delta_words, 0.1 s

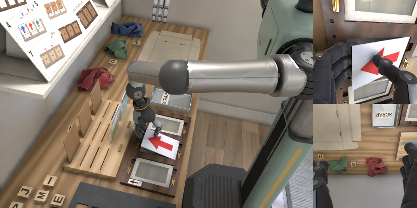R 67 556 1196, 0 100 0, -15 0 -99, 126, tips 0 -75 145, 23 74 147, 0 74 147, -23 74 147. L 45 912 791, 29 95 -8, 93 -30 -22, 25, tips 0 22 145, 23 -21 146, 0 -21 147, -23 -21 147. Base. Camera 963, 5 68 73, 100 -8 0

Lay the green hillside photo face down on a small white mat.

R right 0 L left 11 down 8 away 3 tipaway 0 open 3t500502500i500499500m500498500r500499500 B500500500
